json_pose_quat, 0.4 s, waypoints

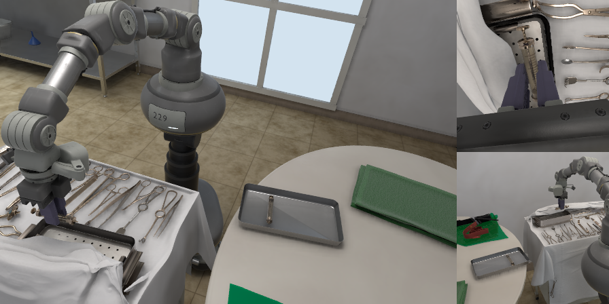R 700 -2 115, 0 0 -100, -100 -9 0, 16. Camera 1075 463 694, -79 -19 -59, -30 95 10
{"arm": {"position": [0.700, -0.002, 0.115], "rotation": [0.002, -0.740, 0.673, 0.001], "gripper": 0.016}}

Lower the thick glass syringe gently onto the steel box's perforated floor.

{"arm": {"position": [0.699, 0.009, 0.097], "rotation": [0.002, -0.739, 0.674, 0.000], "gripper": 0.014}}
